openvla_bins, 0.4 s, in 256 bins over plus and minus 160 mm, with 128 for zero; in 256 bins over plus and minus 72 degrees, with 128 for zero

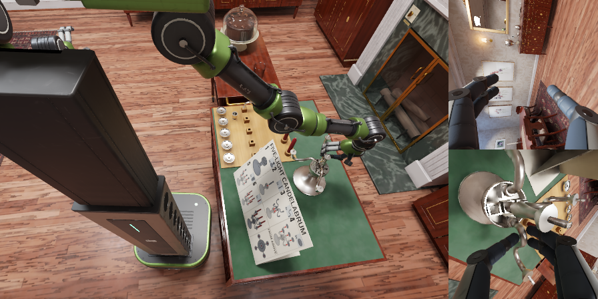R 444 19 998, -52 22 83, -78 -52 -36, 11, tips 0 -15 145, 12 13 146, -12 14 147. L -624 -446 952, -22 -72 66, 1 67 74, 80, tips 0 49 146, 12 -48 147, -12 -48 147. Base. Camera 1817, 2 -53 -85

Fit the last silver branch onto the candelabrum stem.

128 128 128 128 128 128 53 128 124 128 128 132 128 128 133 128 128 128 128 128 128 128 162 128 128 128 128 128 128 128 128 128 128 128 128
